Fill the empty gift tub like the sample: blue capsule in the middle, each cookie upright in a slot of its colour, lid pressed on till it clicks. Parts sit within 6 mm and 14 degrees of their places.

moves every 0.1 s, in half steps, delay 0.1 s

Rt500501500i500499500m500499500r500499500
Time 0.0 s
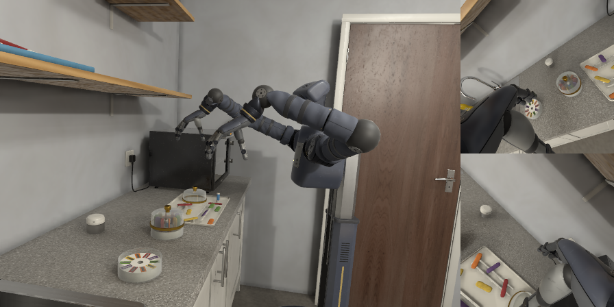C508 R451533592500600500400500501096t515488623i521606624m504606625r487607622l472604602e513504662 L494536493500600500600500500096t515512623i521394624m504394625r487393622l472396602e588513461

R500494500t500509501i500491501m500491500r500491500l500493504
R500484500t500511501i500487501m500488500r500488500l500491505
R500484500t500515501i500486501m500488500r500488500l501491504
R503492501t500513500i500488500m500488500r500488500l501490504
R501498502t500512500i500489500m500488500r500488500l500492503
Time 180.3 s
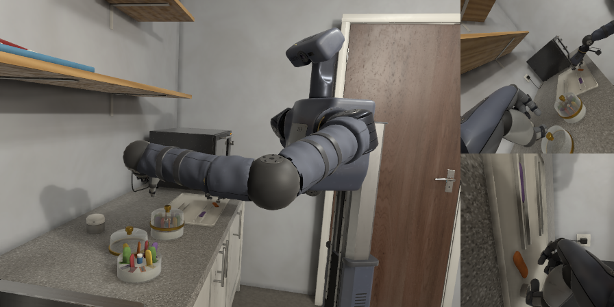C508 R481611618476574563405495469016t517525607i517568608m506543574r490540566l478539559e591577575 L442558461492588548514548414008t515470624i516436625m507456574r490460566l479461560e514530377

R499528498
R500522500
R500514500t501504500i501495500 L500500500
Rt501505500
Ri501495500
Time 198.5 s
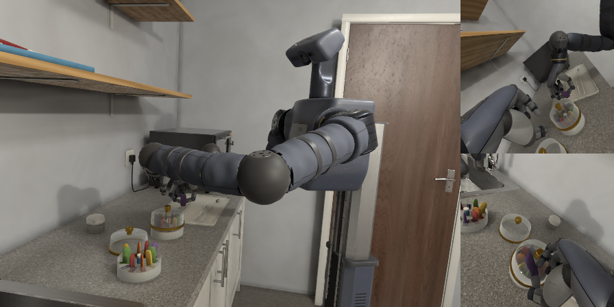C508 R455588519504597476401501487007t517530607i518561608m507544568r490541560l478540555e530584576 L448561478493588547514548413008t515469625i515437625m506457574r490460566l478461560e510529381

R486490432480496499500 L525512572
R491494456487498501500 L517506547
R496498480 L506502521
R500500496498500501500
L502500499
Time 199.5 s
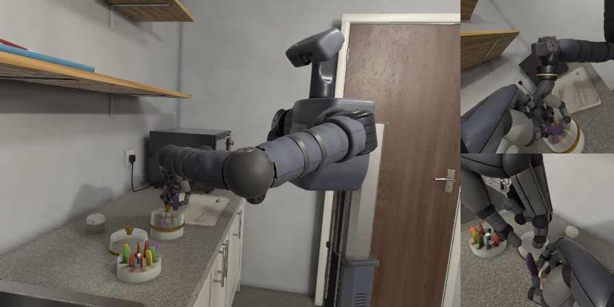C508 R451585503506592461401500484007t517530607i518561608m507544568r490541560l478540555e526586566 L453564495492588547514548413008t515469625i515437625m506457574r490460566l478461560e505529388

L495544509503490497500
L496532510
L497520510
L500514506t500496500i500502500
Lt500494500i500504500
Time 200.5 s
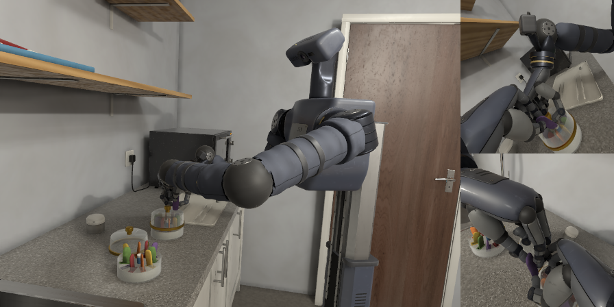C508 R451585503506592461401500484007t517530607i518561608m507544568r490541560l478540555e526586566 L452574497491587548520549415000t515462625i516442625m506457574r490460566l478461560e505534390

Lt500498499i500503500
Lt501495498i501505498m500500499r500500499l501500499
R500498500 Lt501493497i501506497m500500497r500500497l501500497
Ri500497499 Lt500491497i501507497
Ri500499500 Lt500492498m500500497r500500497l501500497
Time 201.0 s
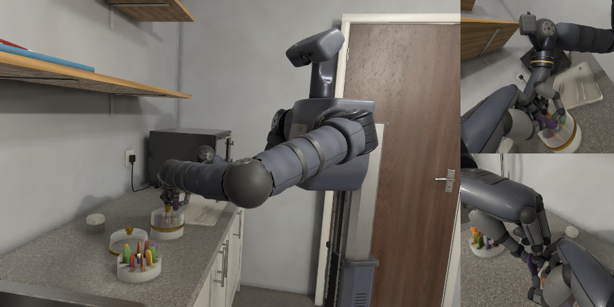C508 R451585503506592461401500484007t517530607i518561608m507544568r490541560l478540555e526586566 L452574498491587548520549415000t515460624i516444625m506456573r490460565l479461558e505534390

Rt500499500i500501500 Li501507498m500500497r500500497l501500497
Rt500498500i500502500 Lm500500497
Rt500496500i500504500 Lt501493498m500500497r500500497l500499498
Rt500495501i499507500m500500502r500500501l500500501
Rt500497500m500500504r500499503l500499502 Lm500500497r500499498
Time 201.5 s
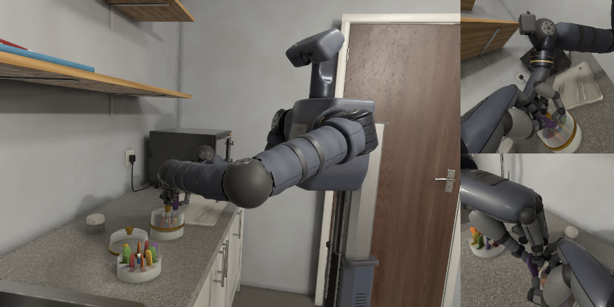C508 R451585503506592461401500484010t516529607i518563608m507544568r490541560l478540555e526586566 L452574498491587548520549415000t515459625i516444625m506456569r490460560l479461554e505534390

Ri499503499m500500505r500498503l501499503
R501500502i500501499m500500504r500499503 Lr500499499l500499499
R499496509r500500502 L500496500
R497492519r500500502l500500502 L500492496
R483488522503496501500m500500501r500500502 L498484484e504484488
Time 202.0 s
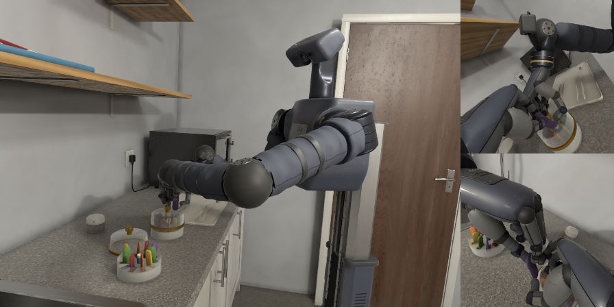C508 R451585504506592461401500484016t516526607i517568607m507544573r490540564l479539558e526586566 L452574498491587548520549415000t515459625i516444625m506456566r490459559l479459553e505534390

R466488516505492502500 L494480470498498501500
R443492493513482506500r500501501 L483482447492490497500
R426500465521470509500 L470490426484480492500
R416504447527462513500 L457496405478470489500
R415510439529460514500 L453506394476466488500e511424470
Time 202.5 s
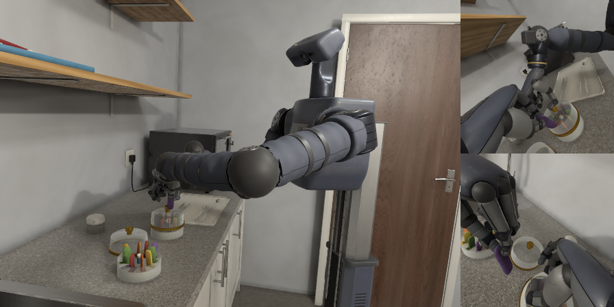C508 R440583504507595471404498470016t516525607i517568607m507544574r490540566l479539560e513580566 L448570486490590542528543414000t515459625i516444625m506456566r490459558l479459553e507526384

R423514438527462513500 L450512391475464486500
R432516443524466512500 L448516392473464487500
R447520454520472511500 L451520399474466489500
R466522469515478509500 L454524408477468490500e499456503
R484516483509488505500 L465524428481474490500
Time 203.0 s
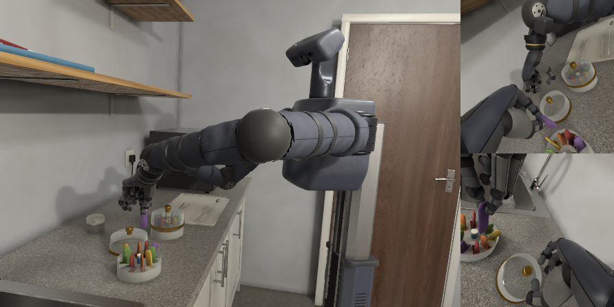C508 R420587490502600496420500441016t516525607i517568607m506544574r490540566l479539560e494569555 L435574457491598517559518421000t515459625i516444625m506456566r490459558l479459553e509510379

L473522450484480493500
L488514475490490497500
R501500502 L497504493
hold
hold
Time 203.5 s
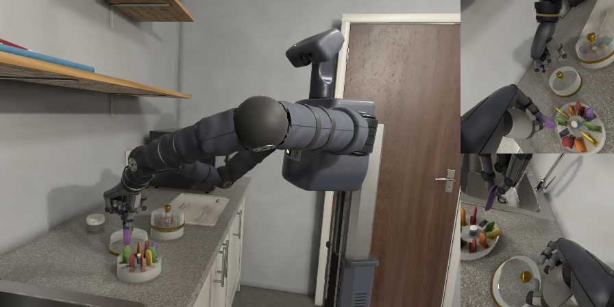C508 R417589488500600500423500436016t516525607i517568607m506544574r490540566l479539560e492568553 L429578444495600505571507430000t515459625i516444625m506456566r490459558l479459553e508506381

hold
hold
hold
L501500504
hold
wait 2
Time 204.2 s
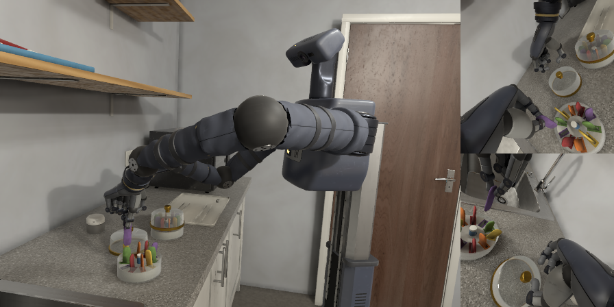C508 R417589488500600500423500436016t516525607i517568607m506544574r490540566l479539560e492568553 L429579445495600505571507430000t515459625i516444625m506456566r490459558l479459553e508506381

Rt501499501i499501502
Rt501495507i499508510m499500510r500499504l500500501
Rt502482516i500521517m498508530r499500521l501497511
Rt501473516i501531514m498535547r497523548l499507536
Rt498469508i504527506m498554539r496555550l494538547
Rt499480502i505514500m500548520r498566531l491561532
Rt498491499i503505499m500527503r500543508l494554508
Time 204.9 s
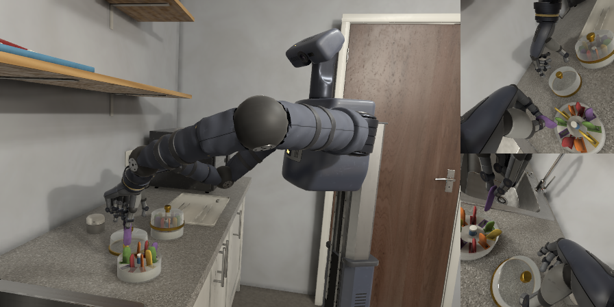C508 R417589488500600500423500436074t518498625i518601625m504574622r488560614l478546597e492568553 L429579445495600505571507430000t515459625i516444625m506456566r490459558l479459553e508506381

Rt498496499m500515499r501518498
Rr500506499l501512494
Rm500505500
hold
Rt500507501i500492501m500491500r500492500l500493504 L499504498500498500500
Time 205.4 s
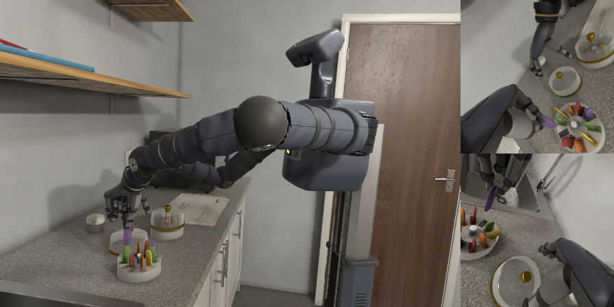C508 R417589488500600500423500436096t515488623i521605624m504606625r487607622l473601604e492568553 L429579445495600505571507430000t515459625i516444625m506456566r490459558l479459553e508506381

Rt500512501i500488501m500488500r500488500l500489505 L500514496502496499500t502492498r499499500
Rt500514501i500489500m500488500r500489500l500489504 L500524496504494500500
R501500497498498501500t500513500i501494498m500488500r500489500l500488502 L500530494504492500500
Rt500513500i501493499m500488500r500489500l500488500 L500538496503492501500
Rt500513500i500488500m500488500r500489500l499490500 L499548498
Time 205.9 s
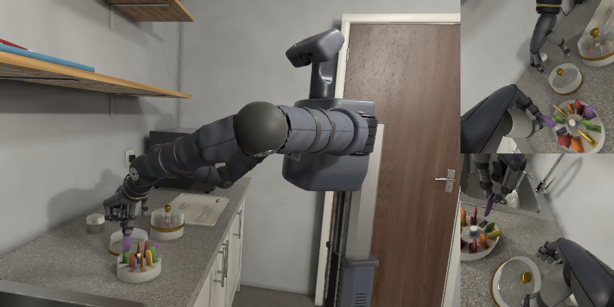C508 R418589488500600499423500436071t515504624i521591625m504590625r487592622l473584610e492568553 L429584444495600507574509434000t515459625i516444625m506456566r490458558l478459553e508508380

Rt500512500i500487500m500488500r500489500l500497500 L500548500e491522510
Rt500509500i500488500m500490500r500488500l500498500 L501538502
Rt500502500i500499500m500499500r500493500l501500500 L500530500500500500500
Ri500498500m500498500r500498500l500499500 L502530499
Rt500499500r500498500l500499500 L500528500
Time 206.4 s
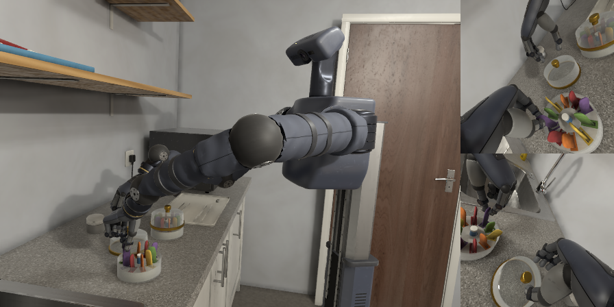C508 R418589488500600499423500436045t515518624i521577625m504577625r487576622l473577609e493567553 L429595444494600507575509434000t515459625i516444626m506456566r490458558l478459553e507514382

Rt500505500i500495500m500497500 L500524500
Rt500501500i500499500m500500501 L501518502t501496499i501504499
Rt500505500i500498500m500499500 L500508500t500499500i500501500
Rt500501500 L500502500t500501500i500499500
Ri500499500 Lt500503500i499497500
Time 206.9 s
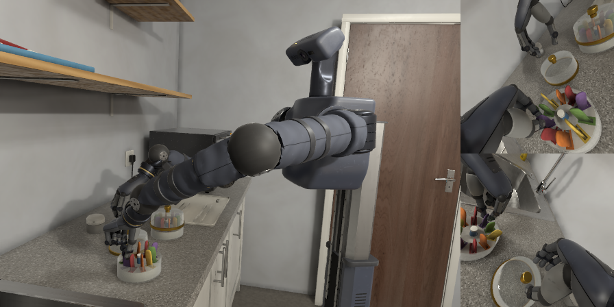C508 R418589488500600499423500436039t515520624i521574625m504575626r487574622l473576609e493567553 L429600444494600507575509434000t515460625i516443626m506456566r490458558l478459553e506517383

Rt500499500
hold
Lt500503500i500500499m500500502r500500502l500500502
Li500501500m500499504r500501505l501502503
Lt500502499i500501500l501503503
Lm500499504r500501505l501501503
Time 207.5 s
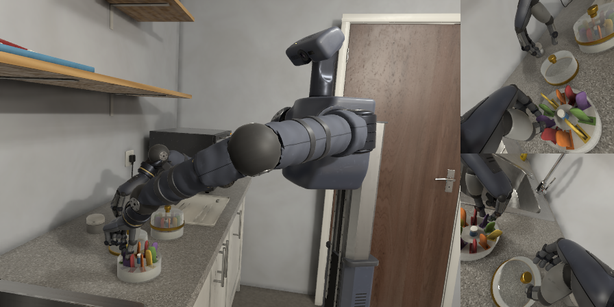C508 R418589488500600499423500436039t515520624i521573625m504574625r487574622l473576609e493567553 L429600444494600507575509434000t515464625i516441625m506456568r490459561l478460554e506517383

L500496500l500500502
L500488500m500500502l500500502
L500474500m500500502r500500501l500500502
L500460500
Re500502500 L501448491500498500500t500506500i499495500m500501501e508464488
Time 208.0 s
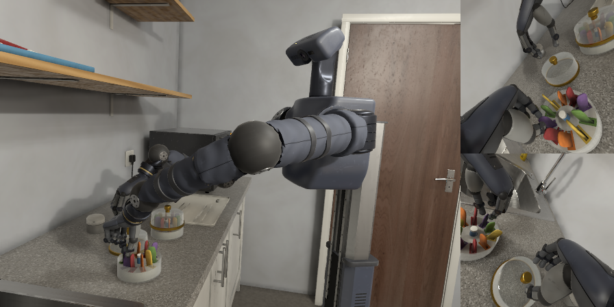C508 R417589488500600499423500436039t515520624i521573625m504574625r487574622l473576609e493567553 L429597444494600507575509434001t515464624i516442626m506455572r490460565l479461558e507516382

L503444469499494498500m500501501e515462479
L502446441499490496500e530464468
L502452413499484496500i500498500e540474460
L503460395497482497500e546480458
L504468386496480495500e545482462
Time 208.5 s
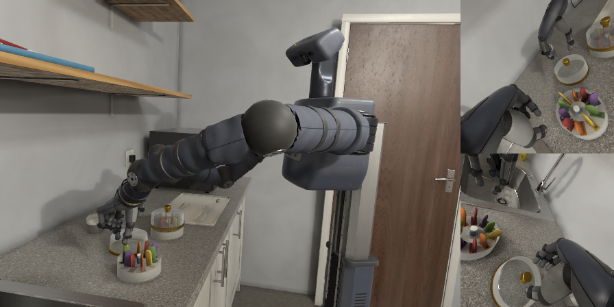C508 R418589488500600499423500436039t515520624i521573625m504574625r487574622l473576609e492568553 L429583432495600506580507440008t515470624i515437626m507456574r490460566l478461559e513507376

L503472384496480495500e544490465
L501478385496480495500e540494471
L500482388497480497500e533498476
L502486393497480497500e529500480
L502488409497484497500e524496486
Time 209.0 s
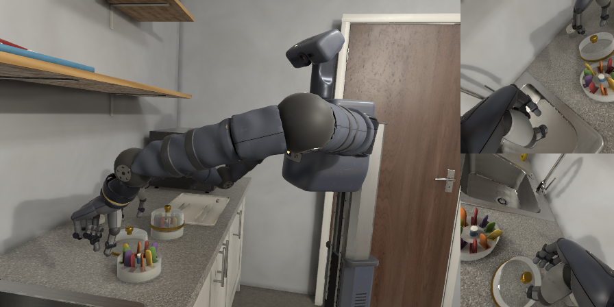C508 R418589488500600499423500436039t515520624i521573625m504574625r487574622l473576609e492568553 L430576401498600502590503456009t515470624i515437626m507456574r490460566l478461559e524505367

L504494429497488497500
L501494454497492499500
L498496479
hold
hold
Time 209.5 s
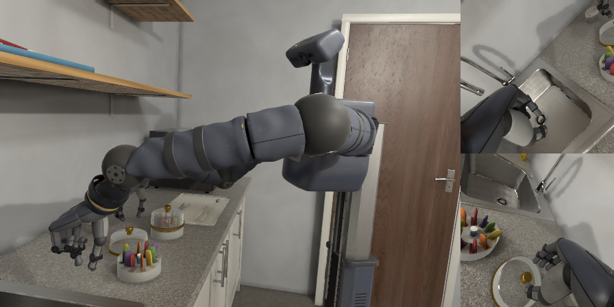C508 R418589488500600499423500436039t515520624i521573625m504574625r487574622l473576609e492568553 L430574384500600500594500465009t515470624i515437626m507456574r490460566l478461559e528505364

Li500499500
Lt512495500i499489501m500500502r500500501
Lt537479493i498464498m498494527r500500516l500500504
Lt549461478i505441488m496454551r497481544l498495526
Lt538447463i507437474m494402532r492431549l489462544
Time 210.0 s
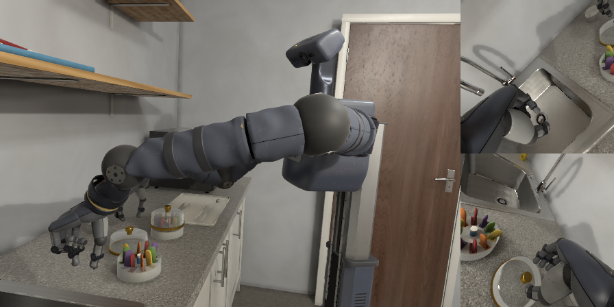C508 R418589488500600499423500436039t515520624i521573625m504574625r487574622l473576609e492568553 L430574384500600500594500465010t540459622i514414626m507455591r490461576l478462562e528505364

Lt506444456i511458476m498400500r493400517l485425528
Lt491461468i508479483m504436478r496420491l485426503
Lt493484485l488457486
Lt499500500i499506506m502502501r501493494l497487490
Lt499514511i492536524m500542521r501518511l499503502
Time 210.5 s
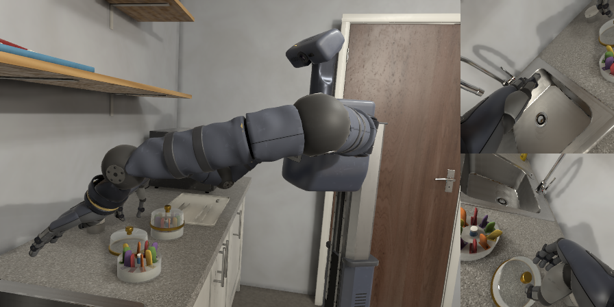C508 R418589488500600499423500436039t515520624i521573625m504574625r487574622l473576609e492568553 L430574384500600500594500465029t560398574i526359599m504349605r483362604l463384593e528505364

Lt489527515i491568528m500589507r503564515l504537514
Lt476538510i495577517m502595470r506593483l512571497
Lt466543496i499560501m503562450r506575450l515569468
Lt474530491i500531496r504535454l506540459
Lt484518493i500509498l505510474
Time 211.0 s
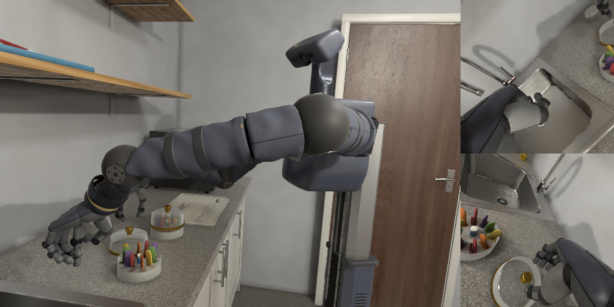C508 R418589488500600499423500436039t515520624i521573625m504574625r487574622l473576609e492568553 L430575384500600500594500465000t538436588i517441627m505453590r489455592l472452590e528505364

Lt493507497i501504499m500501496r500501493l503501492
L499498503t498502499i500502499m500500498r500499495l501500495
L497498520500504500500t499502499i500502499r500499496
L494500543500508500500
L489506574500514500500t499501500
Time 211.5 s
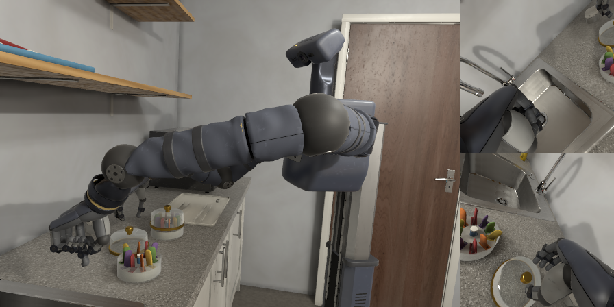C508 R418589488500600499423500436039t515520624i521573625m504574625r487574622l473576609e492568553 L430574386500600500593500464000t522455581i517452624m506456574r490460566l477462560e527505365

L486510594500518500500e463494526
L484514610499520498500
L481518618500522500500
L481522620502524499500
L482524617502524499500e447514550
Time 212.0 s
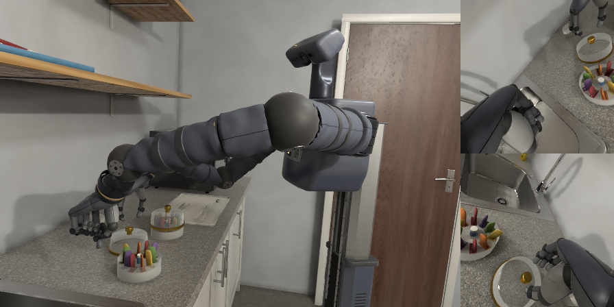C508 R418589488500600499423500436039t515520624i521573625m504574625r487574622l473576609e492568553 L426577411500600500586500449000t521456580i517452624m506456574r490460566l477462560e517505372

L481524618500522500500e442512560
L481526620501522502500e444518564
L483532619500524500500e447528567
L481532613501524502500e453534571
L488538593500520500500
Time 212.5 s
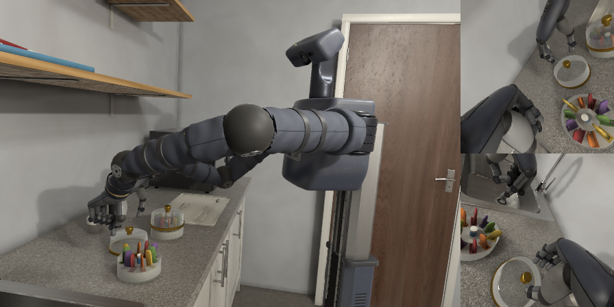C508 R417589488500600499423499436039t515520624i521573625m504574625r487574622l473576609e492568553 L421584443500600500573500431000t521456580i517452624m506456574r490460566l477462560e502510389

L491536568500514500500
L495536536501508502500
L498534512
L499528498
L501526497
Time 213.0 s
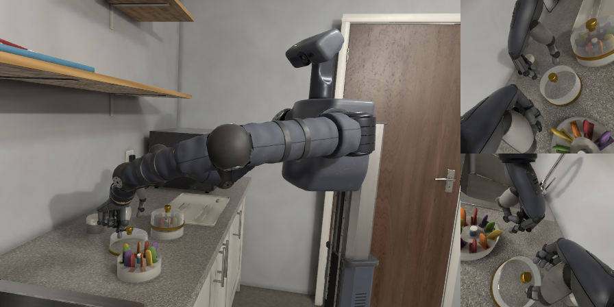C508 R417589488500600499423500436039t515520624i521573625m504574625r487574622l473576609e492568553 L418594459500600500564500423000t521456580i517452624m506456574r490460566l477462560e496519400

L502520499
L500514500
L504506499
L507502497
L510498494
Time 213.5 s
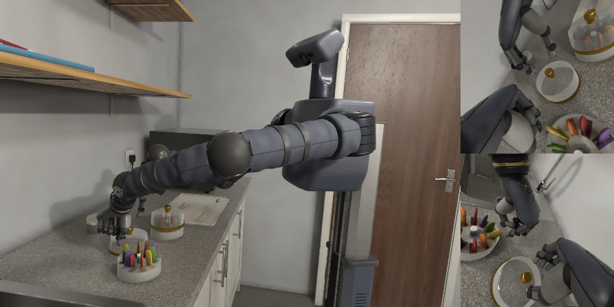C508 R417589488500600499423500436039t515520624i521573625m504574625r487574622l473576609e492568553 L419599459500600500564500423000t521456580i517452624m506456574r490460566l477462560e496523400

L512498493
L514500492e506488487
L513500495e504488490
L509500496
L507500497
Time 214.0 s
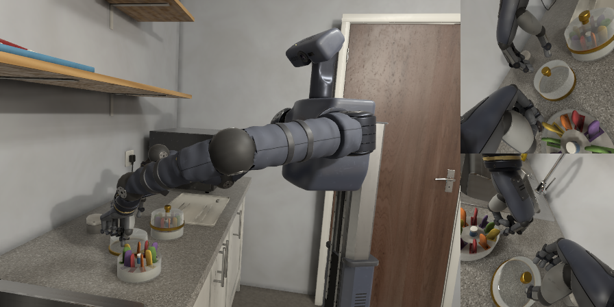C508 R417589488500600499423500436039t515520624i521573625m504574625r487574622l473576609e492568553 L422599457500600500564500424000t521456580i517452624m506456574r490460566l477462560e497521398

L502496499
R500500500 L496492501
L494484502
L496474501
L498460501
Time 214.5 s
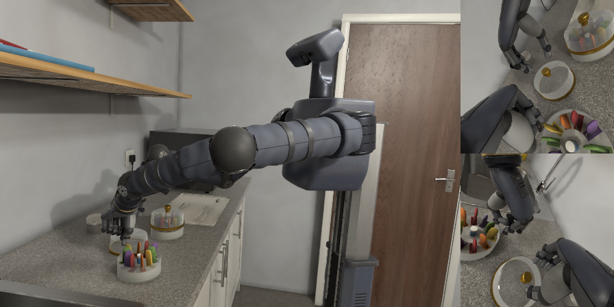C508 R417589488500600499423500436039t515520624i521573625m504574625r487574622l473576609e492568553 L422597457500600500564500423000t521456580i517452624m506456574r490460566l477462560e497519397

L500452500
L502466499
hold
hold
hold
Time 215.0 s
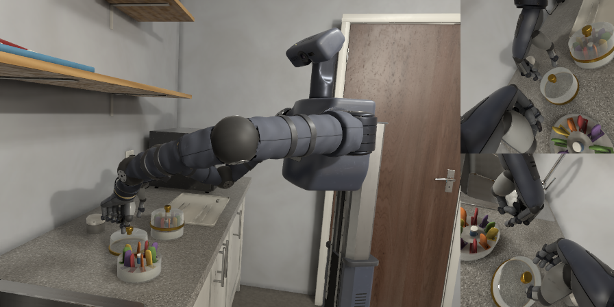C508 R418589488500600499423500436039t515520624i521573625m504574625r487574622l473576609e492568553 L422589457500600500564500424000t521456580i517452624m506456574r490460566l477462560e498515395

L515492505
L534486510e507470484
L555486512e513458478
L570492519499502498500e516454476
L582500521e514454481
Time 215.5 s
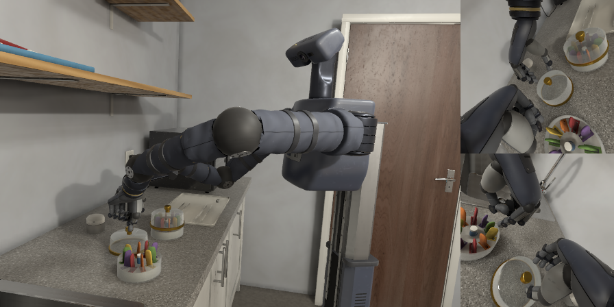C508 R417589488500600499423500436039t515520624i521573625m504574625r487574622l473576609e492568553 L428587459500600500564500423000t521456580i517452624m506456574r490460566l477462560e499509392

L584508522
L568520518e509482490
L544530513e506514489
L522536506e500526496
L507534501e495522504
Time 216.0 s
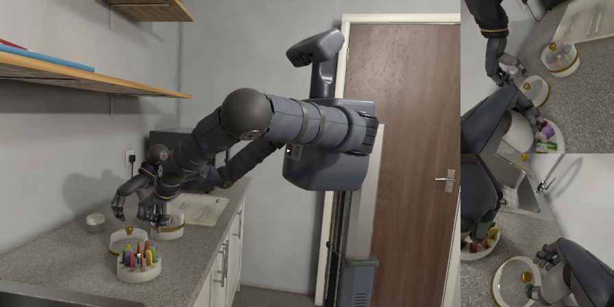C508 R418589488500600499423500436039t515520624i521573625m504574625r487574622l473576609e492568553 L447591464500600500564500423000t521456580i517452624m506456574r490460566l477462560e502503389

L500530500
L501526502
L501518502
L500512500
L497506497
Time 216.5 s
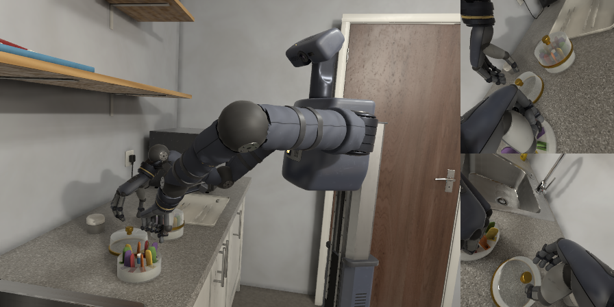C508 R417589488500600499423500436039t515520624i521573625m504574625r487574622l473576609e492568553 L448598464501600500564499423000t521456580i517452624m506456574r490460566l477462560e501508390

L495502493
L493500492
L492500490
L493500492
L493500492
